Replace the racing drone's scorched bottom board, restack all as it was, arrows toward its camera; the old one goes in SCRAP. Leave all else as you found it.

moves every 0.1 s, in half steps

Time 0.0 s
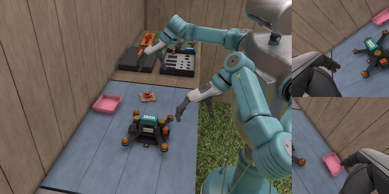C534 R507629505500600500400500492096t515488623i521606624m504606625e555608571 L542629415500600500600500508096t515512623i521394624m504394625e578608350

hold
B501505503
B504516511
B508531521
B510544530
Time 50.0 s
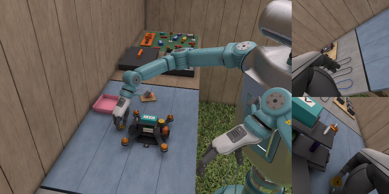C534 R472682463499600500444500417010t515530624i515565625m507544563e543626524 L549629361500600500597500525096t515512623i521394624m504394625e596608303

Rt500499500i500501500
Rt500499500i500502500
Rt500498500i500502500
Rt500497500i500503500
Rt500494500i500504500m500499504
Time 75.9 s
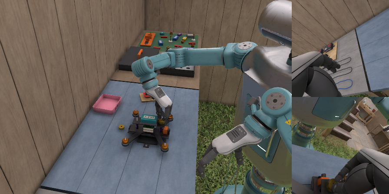C534 R516656447499600502560503420000t514537625i516556625m506544575e538621519 L549629361500600500597500525096t515512623i521394624m504394625e596608303

R498498498498620500500
R498498498498614500500
R498498500498610502500t501500500
R500500500498608500500
R500500500498606500500
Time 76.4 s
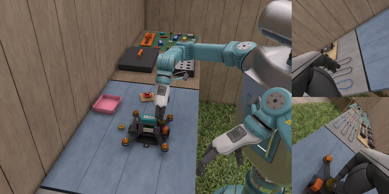C534 R516656447501600502462503407000t515538624i516556625m506544575e548619535 L549629361500600500597500525096t515512623i521394624m504394625e596608303

R498500500498608500500
R498500500498612502500
R498500500500616502500
R496500501500614502500
R498506502500578502500
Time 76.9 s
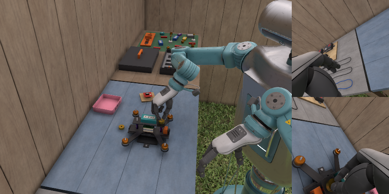C534 R515656447501600500402501483000t515538624i516556625m506544575e541624523 L549629361500600500597500525096t515512623i521394624m504394625e596608303

R500516500500526500500
R500514500502462498500e520510529
R500514500502410498500e543494569
R502514500502388498500i500500501
R502514502502386498500t499500500
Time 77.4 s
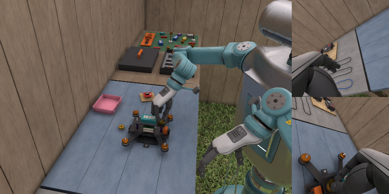C534 R515656446501600501415501447000t516538624i516556625m506544575e546623530 L549629361500600500597500525096t515512623i521394624m504394625e596608303

R502514502500388498500
R502514502500390498500i500501500
R502514502502392498500i500502500
R502514502502390498500
R502514502502388498500
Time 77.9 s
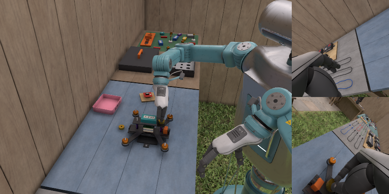C534 R516656446499600502497502400000t515538624i516556625m506544575e546621532 L549629361500600500597500525096t515512623i521394624m504394625e596608303

R501514504500382498500
R501514504502378498500e449500418
R501514504502376498500e450490410
R501510504502392498500e460488415
R499502504502436498500
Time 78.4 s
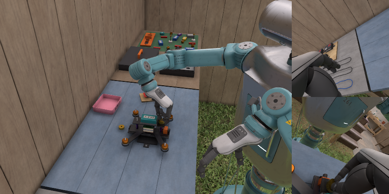C534 R516656446499600500585501448000t515538624i516556625m506544575e535621511 L549629361500600500597500525096t515512623i521394624m504394625e596608303

R498496502500492500500
R498494500500554500500
R498496500500598500500
R498498500500618500500
R498500500498620502500i500499500
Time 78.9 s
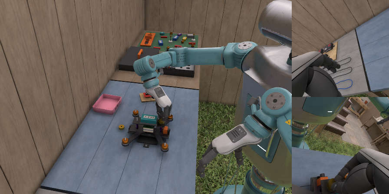C534 R516656447499600503549503413000t515538624i516557626m506544575e540621522 L549629361500600500597500525096t515512623i521394624m504394625e596608303

R498498500498616502500
R498498500498612502500
R498500500498610500500
R500500498496606499500e516516514
R500500500498610500500e500542486
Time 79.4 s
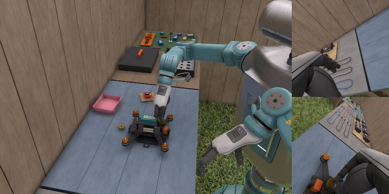C534 R516656447501600502452502412000t515538624i516556626m506544575e549621535 L549629361500600500597500525096t515512623i521394624m504394625e596608303

R498500500498616500500
R496504501498588502500
R498514500
R498516500502476500500
R502514500502422498500
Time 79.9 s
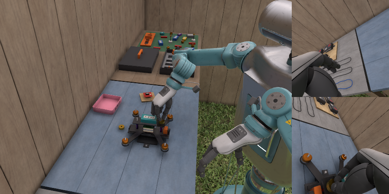C534 R515656447500600500415500447000t515538624i516555625m506544575e547627530 L549629361500600500597500525096t515512623i521394624m504394625e596608303

R502514500503394496500i500502500
R502514502502388498500
R502514502502386498500
R502514502500384498500
R502514502500382498500
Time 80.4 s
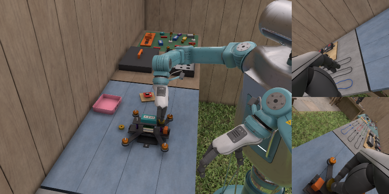C534 R516656446499600501498501400000t515538624i516555625m506544575e547624531 L549629361500600500597500525096t515512623i521394624m504394625e596608303

R502514502500380498500i500502501
R502514502502376498500e449496416
R501514504502376498500e450486410
R501510504502394500500e460478424
R499500504500440500500i499503501e477478460
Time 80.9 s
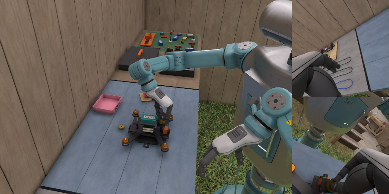C534 R516656447498600501586502449000t515538624i516555625m506544575e535622510 L549629361500600500597500525096t515512623i521394624m504394625e596608303

R500496502500498498500
R500496500500560500500
R498496498500602500500
R498498500500618500500i500499500
R498498500498602500500
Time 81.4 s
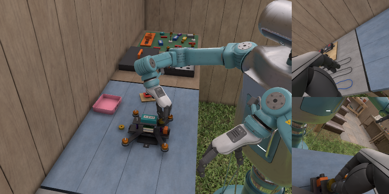C534 R516656447499600503547503412000t515538624i516558626m506544575e540622522 L549629361500600500597500525096t515512623i521394624m504394625e596608303

R498498500496558501500
hold
Ri500499500
hold
R500500500500518498500
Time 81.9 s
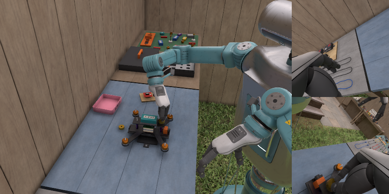C534 R516656447499600501523501403000t515538624i516556626m506544575e544622528 L549629361500600500597500525096t515512623i521394624m504394625e596608303

R500498498500558498500
R498498498500592500500
R500498500500606500500
R500500500500606500500e513512510
R498500500500612500500e496536483
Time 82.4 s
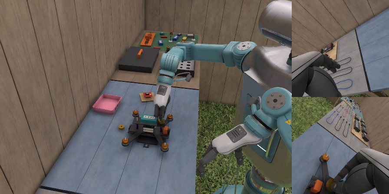C534 R516655447501600502450503413000t515538624i516556626m506544575e549621534 L549629361500600500597500525096t515512623i521394624m504394625e596608303

R496500499498616500500
R496504499498584502500
R498514500500532502500
R502516500500470500500
R502510500502418498500
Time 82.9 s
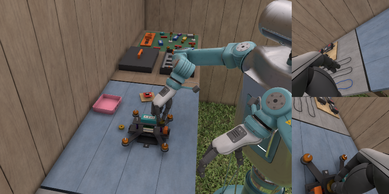C534 R516656446501600500416501446000t515538624i516556626m506544575e547626530 L549629361500600500597500525096t515512623i521394624m504394625e596608303

R500510502502392498500
R500510502500388498500i500499499
R500510502498388500500
R500510502498384500500t499498501
R500510502498382500500
